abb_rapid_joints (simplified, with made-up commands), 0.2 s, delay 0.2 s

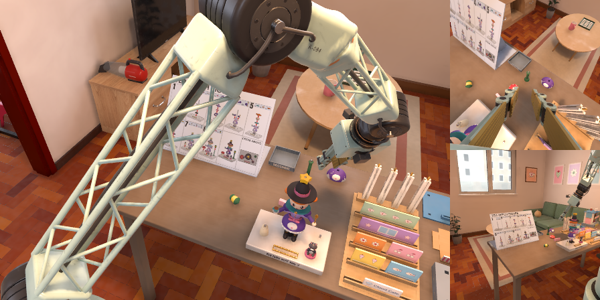R joints 42 35 97 39 46 -100, 753 -438 204, 40 25 -88, 52 -85 -1, 38. Torso joints 13. Camera -125 -415 956, 70 27 -66, 38 -92 3
MoveAbsJ [41.6,35.1,97.4,38.8,46.3,-100.1], v10, fine, tool0;
g_MoveTo 37.9;
Set_torso [13.0];

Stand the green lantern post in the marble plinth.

MoveAbsJ [38.8,42.1,92.8,41.9,46.5,-108.0], v300, fine, tool0;
